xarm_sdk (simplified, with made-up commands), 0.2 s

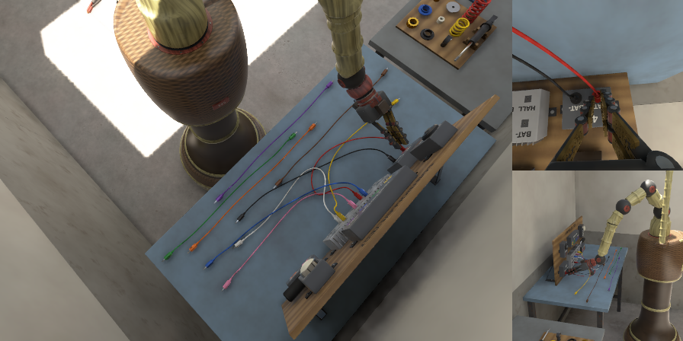R 616 430 89, 86 19 -47, -19 98 4, 11. Base. Camera 679 -134 1046, -25 12 -96, 55 83 -4
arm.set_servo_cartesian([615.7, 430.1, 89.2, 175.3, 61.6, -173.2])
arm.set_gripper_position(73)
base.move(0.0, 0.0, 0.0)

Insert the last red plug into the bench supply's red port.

arm.set_servo_cartesian([612.6, 429.4, 89.3, 175.5, 61.4, -173.1])
arm.set_gripper_position(152)
base.move(-0.1, 0.0, 0.0)
